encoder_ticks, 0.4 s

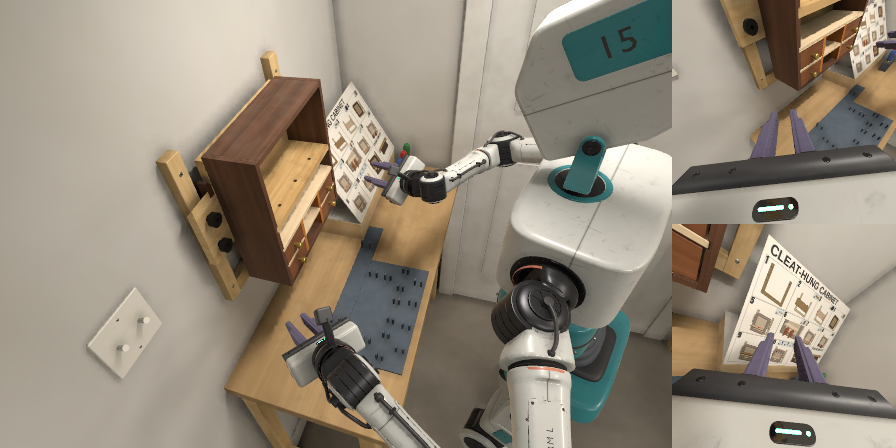R joints 60 23 -75 110 -6 -101 50, 603 -130 245, 89 -28 -35, -7 -86 51, 38. L joints 107 120 -98 130 100 -44 -15, 416 408 309, 79 -30 -53, -36 -93 0, 22. Torso joints 396. Base. Camera 13 678 1040, 49 -51 -70, -79 -60 -11
2729,2313,1190,3295,1976,899,2616,38,3268,3417,934,3530,3191,1547,1878,22,396,0,0,2048

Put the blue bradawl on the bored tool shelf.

2656,2313,1262,3170,1949,875,2808,38,3268,3417,931,3530,3190,1549,1878,22,396,0,0,2048
